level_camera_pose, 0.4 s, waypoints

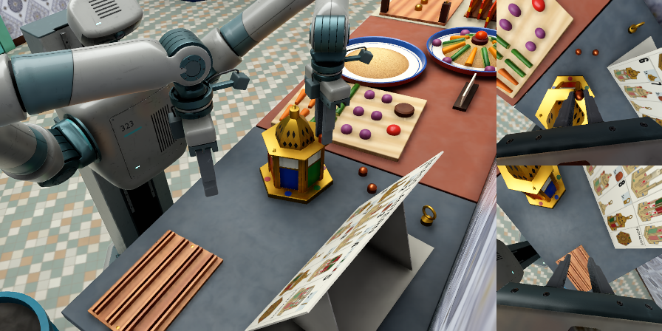R -121 554 577, 0 100 0, 23 0 -97, 42. L 132 641 801, 0 100 -1, 33 0 -94, 23. Base. Camera 794, -5 67 74, 100 8 0
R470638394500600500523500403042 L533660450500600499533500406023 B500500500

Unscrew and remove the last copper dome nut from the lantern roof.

L533660450499600500459500409038
